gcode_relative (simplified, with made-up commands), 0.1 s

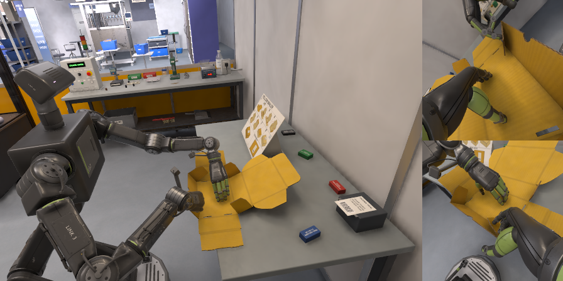R 429 -83 851, -36 59 -73, 93 27 -24, 40, tips 15 9 125, 15 85 126, 6 44 75, -10 41 66, -22 39 59. L 575 17 795, 11 -3 -99, 11 99 -2, 96, tips 15 11 123, 21 -106 124, 4 -106 125, -13 -107 122, -28 -105 102. Base. Camera 440 -845 1530, 12 87 -47, 98 -18 -8

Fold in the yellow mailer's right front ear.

T1 G91 G1 X0.0 Y1.2 Z-2.0 A0.1 B-0.3 C0.0 S40.4
T2 G91 G1 X0.0 Y0.0 Z0.0 A0.0 B0.0 C0.0 S87.7
T2 M100 (middle) -0.3 -0.1 -1.2
